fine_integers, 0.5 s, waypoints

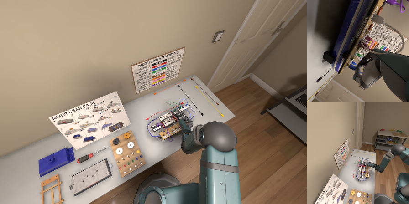R 257 563 125, 78 55 -29, -59 81 -6, 0, tips 17 42 106, 19 51 108, 7 46 62. Base. Head 82 58. Camera -51 240 931, 7 52 -85, 99 -14 0
25713,56316,12487,-6249,17778,3789,0,1743,4192,10621,1918,5107,10833,663,4570,6197,0,0,0,14316,10138

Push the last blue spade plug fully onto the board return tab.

25604,55697,11871,-6264,17706,3760,19,2239,6771,8425,2512,2698,8538,662,4573,6123,-1,0,2,14310,10137
